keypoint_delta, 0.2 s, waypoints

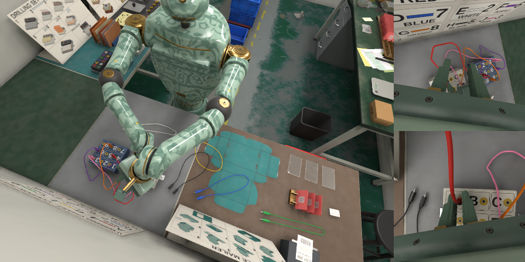R -170 795 167, -4 89 -44, -99 0 11, 11. L -202 627 111, -56 81 -13, -60 -30 74, 31. Base. Camera 875, 5 89 45, 100 -6 0

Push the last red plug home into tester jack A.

R501500500491500501511500499 L515470503500500500500499500 B500500500
